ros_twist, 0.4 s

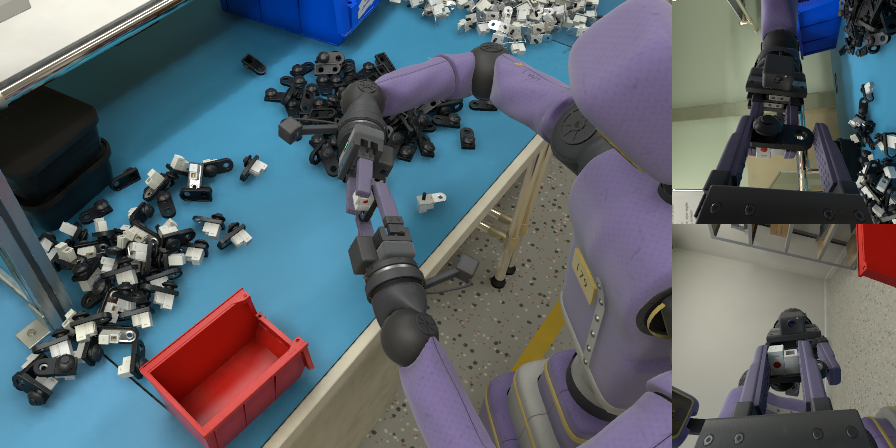R 371 -134 207, 18 98 -2, 31 -8 -95, 24. L 354 -126 191, 8 -99 10, 32 -7 -95, 52. Camera 462 413 791, -7 -65 -75, -99 12 0

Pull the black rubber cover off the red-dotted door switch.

right_twist: {linear: {x: 0.000, y: 0.000, z: 0.000}, angular: {x: 0.00, y: 0.00, z: 0.00}}
right_gripper: {position: 0.000}
left_twist: {linear: {x: -0.050, y: -0.004, z: -0.017}, angular: {x: 0.00, y: 0.00, z: 0.00}}
left_gripper: {position: 0.042}
